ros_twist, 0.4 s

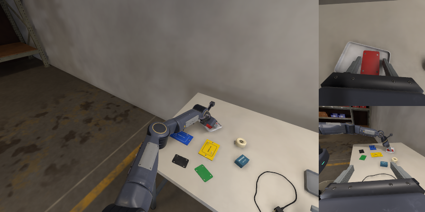R 525 -181 215, 12 94 -31, 99 -8 13, 110. L 818 281 22, 65 -15 -75, -22 -98 0, 64. Camera 40 57 716, 60 52 -60, 66 -75 0

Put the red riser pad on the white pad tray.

right_twist: {linear: {x: 0.000, y: 0.000, z: 0.000}, angular: {x: 0.00, y: 0.00, z: 0.00}}
right_gripper: {position: 0.110}
left_twist: {linear: {x: -0.049, y: 0.011, z: 0.145}, angular: {x: 0.00, y: 0.00, z: 0.00}}
left_gripper: {position: 0.104}
